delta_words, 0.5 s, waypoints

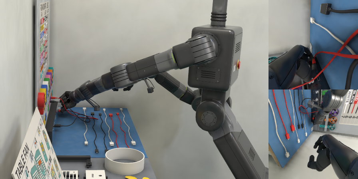R -45 481 1992, -30 64 71, -92 0 -39, 14, tips 17 26 107, 17 68 108, 6 43 74, -10 41 66, -21 39 59. L -338 577 1881, -76 65 -7, 9 -1 -100, 4, tips 19 -33 106, 19 -61 108, 6 -44 67, -10 -42 60, -22 -41 53. Base. Camera 601, 1 23 97, 100 -6 0

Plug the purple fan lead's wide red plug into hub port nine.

R right 0 close 1t500499500i500500500m500500500l499500499 L right 14 down 5 away 2 tipaway 0 open 6t498503500i498496500m500500507r500500505l500502506 B500500500
